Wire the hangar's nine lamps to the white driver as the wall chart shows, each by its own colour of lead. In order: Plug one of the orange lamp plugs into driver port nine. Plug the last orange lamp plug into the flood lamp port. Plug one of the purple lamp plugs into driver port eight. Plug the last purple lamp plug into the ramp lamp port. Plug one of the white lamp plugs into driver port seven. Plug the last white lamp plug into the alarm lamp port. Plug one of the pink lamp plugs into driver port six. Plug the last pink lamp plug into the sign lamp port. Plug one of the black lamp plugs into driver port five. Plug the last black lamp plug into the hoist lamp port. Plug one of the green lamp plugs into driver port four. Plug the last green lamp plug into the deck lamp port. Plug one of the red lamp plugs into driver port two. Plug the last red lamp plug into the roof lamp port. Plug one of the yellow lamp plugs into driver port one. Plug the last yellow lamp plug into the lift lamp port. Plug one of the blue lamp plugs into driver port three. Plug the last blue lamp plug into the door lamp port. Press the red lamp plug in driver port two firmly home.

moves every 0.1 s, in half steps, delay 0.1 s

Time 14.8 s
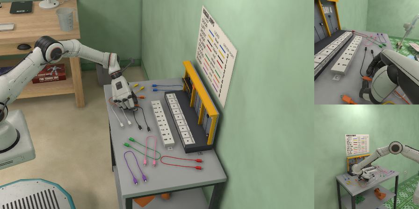C540 R489802607548587503506500400011t524544655i525590656m509561605r486557594l469555585e394693572

hold
hold
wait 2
R498498500500496500500
R497498503500492500500
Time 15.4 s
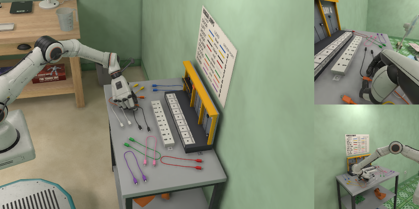C540 R489801607548588503507500400011t524544655i525590656m509561605r486557594l469555585e394692572

R500498502502490500500
R504500501
R503500507500498500500
R497498514
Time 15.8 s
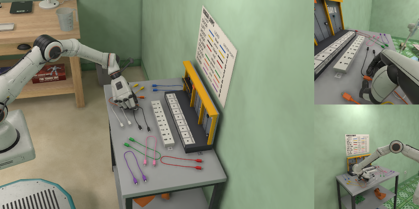C540 R489802608548588506512501401011t524544655i525590656m509561605r486557594l469555585e393691571

R494498517
R496498518
R496498518
R495498515
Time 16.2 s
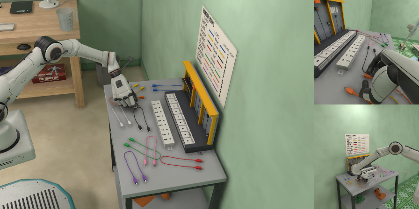C540 R489801613548588506512500401011t524544655i525590656m509561605r486557594l469555585e393694573

R494504509
R496508501
R497508497
R497504497
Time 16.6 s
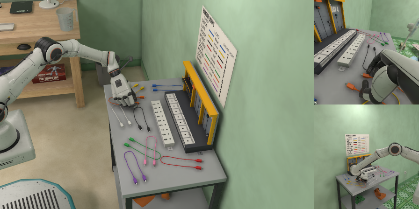C540 R488803614548588506512500401010t524544655i525590656m509561605r486557594l469555585e393696574

hold
R498500498
hold
Rt499500500
R501500496t499502500i500497500
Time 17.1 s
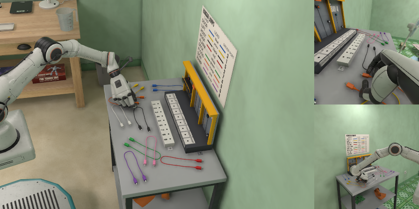C540 R487803614548588506512500401010t525544655i525590656m509561605r486557594l469555585e392696574

R503500495t499505500i500495500
R506500491
R506500491i501495500
Rt500502500i501495500
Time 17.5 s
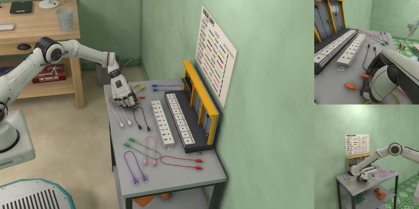C540 R488803613548588506512500401004t524548654i525585657m509561605r486557594l469555585e393696574

Rt500502500i500495500
Rt500503500i500495500
Rt499503500i500495500
Rt500501499i501498499r500500499
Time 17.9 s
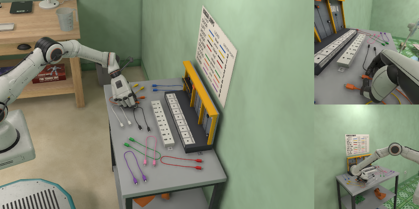C540 R489803613548588506512500401000t525550655i526580657m509561605r486557594l469555585e393695574

Rt501508497i502492496m500500497r500500497l501501497
Rt501513494i502487493m500500495r500500496l501501496
Rt501515493i502485492r500500496
Rm500500495r500500496l501501496
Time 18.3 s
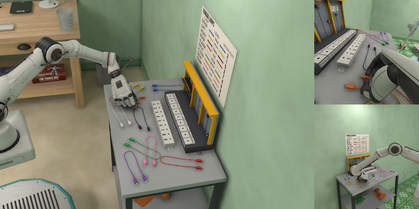C540 R489804613548588506512500401000t525551654i526579656m509562601r486557591l470556582e393696574

Rm500500496r500500496
R498494498m500500496r500500496l501501497
R498472500502498498500m500500496r499501496l500501497
R496446501505496497500t501511496i502489495m500500496r499501496l500501497
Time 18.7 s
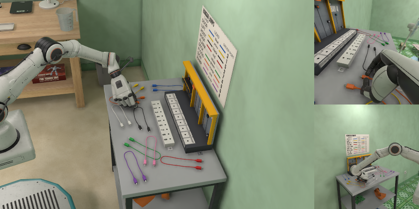C540 R489802613548587507513501401000t524551654i526579657m509562596r486558585l470557577e392694573

R487426503502492500500t501509497i502491496m500500496r500501496l500501497
R476418507501486506500t501507497i502492496m500500496r500501496l500501497
R462418514498478508500t501509496i502491495m500501497l500501497
R448422522496474509500t501510495i501490494m500502498r499502498
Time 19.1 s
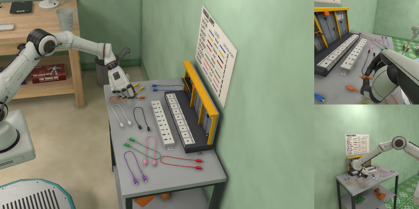C540 R485787615546588512521503402000t524551654i527579657m509562591r486559581l469559574e388683570

R438430530496470511500t502512495i502488494m500502498
R436436531496470511500t502513494i503487493m500501499r499502499
R439432528496470509500t502515493i503486492
R446422523498470508500
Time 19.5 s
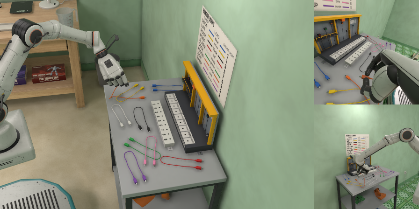C540 R469770623535592519545502411000t525552654i527579657m509564589r485561579l469559572e376666562

R459412518501472504500
R473408511502476502500
R485402505504476501500
R494398499504478499500
